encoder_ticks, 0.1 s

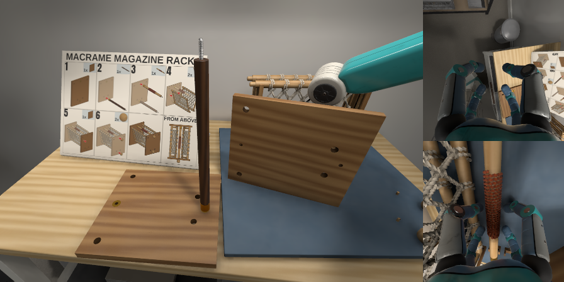R joints 57 51 -85 69 69 -49 -77, 545 -387 36, 25 -9 -96, -44 88 -19, 50, tips 0 -32 123, 31 0 123, 0 32 123, -32 0 123. L joints 50 92 -47 125 -103 77 66, 422 414 319, 34 10 -93, 89 28 36, 46, tips 0 29 123, 30 0 123, 0 -30 123, -30 0 123. Torso joints 569. Base. Head -16 34. Camera 161 -24 382, 80 -23 -56, -28 -96 0
2696,2633,1077,2837,2829,1495,1168,50,0,-32,123,31,0,123,0,32,123,-32,0,123,2622,3098,1508,3466,878,2923,2798,46,0,29,123,30,0,123,0,-30,123,-30,0,123,569,0,0,2048,1865,2435

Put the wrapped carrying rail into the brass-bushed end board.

2695,2632,1077,2835,2830,1496,1167,48,0,-30,123,30,0,123,0,30,123,-30,0,123,2622,3098,1508,3465,878,2923,2798,46,0,29,123,30,0,123,0,-30,123,-30,0,123,569,0,0,2048,1866,2435
